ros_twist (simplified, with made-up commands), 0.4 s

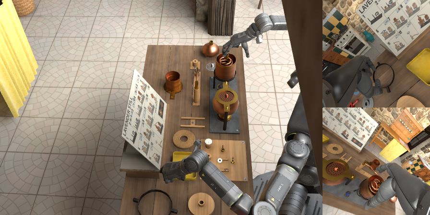R 481 -235 323, 3 2 -100, 94 34 3, 96, tips 15 -12 123, 24 106 124, 6 107 126, -10 40 66, -21 39 59. L 483 486 202, 0 -1 -100, -98 -21 0, 16, tips 17 -25 106, 17 -69 108, 6 -43 74, -10 -40 66, -21 -39 60. Base. Camera 62 1231 1636, 34 -56 -75, -88 -46 -5

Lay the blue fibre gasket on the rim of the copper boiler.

right_twist: {linear: {x: -0.001, y: 0.005, z: 0.002}, angular: {x: 0.00, y: 0.00, z: 0.00}}
right_gripper: {position: 0.096}
right_thumb: {thumb_x: 0.000, thumb_y: 0.000, thumb_z: 0.000}
right_index: {index_x: 0.000, index_y: 0.000, index_z: 0.000}
right_middle: {middle_x: 0.000, middle_y: 0.000, middle_z: 0.000}
right_ring: {ring_x: 0.000, ring_y: 0.000, ring_z: 0.000}
right_little: {little_x: 0.000, little_y: 0.000, little_z: 0.000}
left_twist: {linear: {x: -0.001, y: 0.004, z: -0.002}, angular: {x: 0.00, y: 0.00, z: 0.00}}
left_gripper: {position: 0.016}
left_thumb: {thumb_x: 0.000, thumb_y: 0.000, thumb_z: 0.000}
left_index: {index_x: 0.000, index_y: 0.000, index_z: 0.000}
left_middle: {middle_x: 0.000, middle_y: 0.000, middle_z: 0.000}
left_ring: {ring_x: 0.000, ring_y: 0.000, ring_z: 0.000}
left_little: {little_x: 0.000, little_y: 0.000, little_z: 0.000}
cmd_vel: {linear: {x: -0.035, y: 0.267}, angular: {z: -0.387}}
